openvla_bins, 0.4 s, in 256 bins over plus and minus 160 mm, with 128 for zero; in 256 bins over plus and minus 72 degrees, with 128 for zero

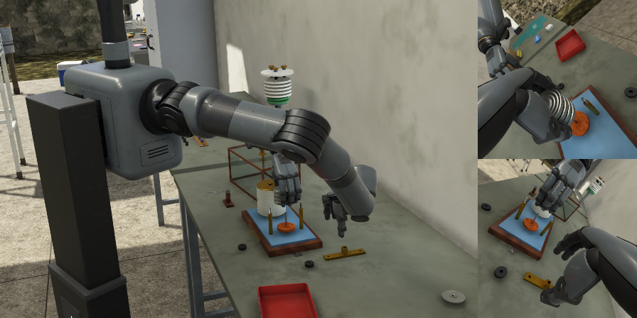R 268 178 1560, 2 88 48, -18 -47 86, 67, tips 16 5 123, 27 89 125, 6 89 125, -13 40 67. L 133 118 1711, 6 95 31, -24 -29 93, 49, tips 17 -13 124, 26 -78 124, 6 -79 125, -15 -72 121. Base. Camera 837, -6 -94 -34

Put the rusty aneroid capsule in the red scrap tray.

128 128 128 128 128 128 179 128 128 128 128 128 128 128 128 128 128 128 128 77 114 160 128 119 124 90 128 128 128 128 128 128 128 128 128 128 128 128 128 128 128
